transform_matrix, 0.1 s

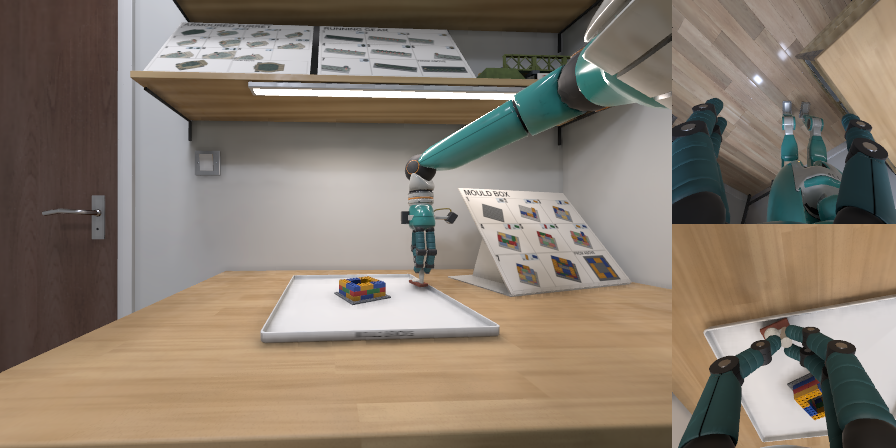R 388 -596 61, -1 1 -100, -65 76 2, 2, tips 0 -11 145, 12 10 147, -12 7 146. L 470 156 219, 0 0 -100, 0 -100 0, 126, tips 0 75 145, 12 -74 147, -12 -74 147. Base. Head -46 0. Camera 158 -65 161, 70 -72 0, -72 -70 0
right matrix: -0.760 -0.650 -0.010 0.388 -0.650 0.760 0.012 -0.596 0.000 0.016 -1.000 0.061; gripper: 0.002; thumb: 0.000 -0.011 0.145; index: 0.012 0.010 0.147; middle: -0.012 0.007 0.146
left matrix: 1.000 0.001 0.000 0.470 0.001 -1.000 0.000 0.156 0.000 0.000 -1.000 0.219; gripper: 0.126; thumb: 0.000 0.075 0.145; index: 0.012 -0.074 0.147; middle: -0.012 -0.074 0.147
base: 0.000 0.000 0.000
head: -0.800 -0.001

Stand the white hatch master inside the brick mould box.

right matrix: -0.804 -0.594 -0.008 0.393 -0.594 0.804 0.012 -0.589 -0.001 0.015 -1.000 0.083; gripper: 0.000; thumb: 0.000 -0.006 0.143; index: 0.012 0.005 0.145
left matrix: 1.000 0.001 0.000 0.470 0.001 -1.000 -0.001 0.156 0.000 0.001 -1.000 0.219
head: -0.798 -0.001
